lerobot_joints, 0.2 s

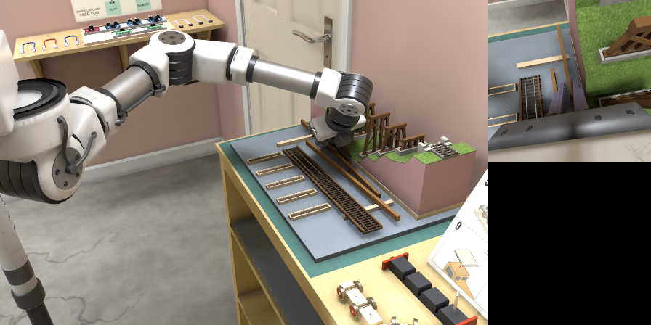R joints -49 97 103 87 115 96 -130, 824 204 32, 9 60 -79, 99 0 11, 14. Torso joints 617. Camera 343 -673 589, 26 82 -52, 94 -34 -7
{"j1.pos": -49.1, "j2.pos": 97.3, "j3.pos": 103.5, "j4.pos": 87.0, "j5.pos": 114.5, "j6.pos": 95.8, "j7.pos": -130.4, "grip.pos": 12, "t1.pos": 616.7}

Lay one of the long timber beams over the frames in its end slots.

{"j1.pos": -49.1, "j2.pos": 97.4, "j3.pos": 103.5, "j4.pos": 87.1, "j5.pos": 114.5, "j6.pos": 95.8, "j7.pos": -130.4, "grip.pos": 0, "t1.pos": 616.7}
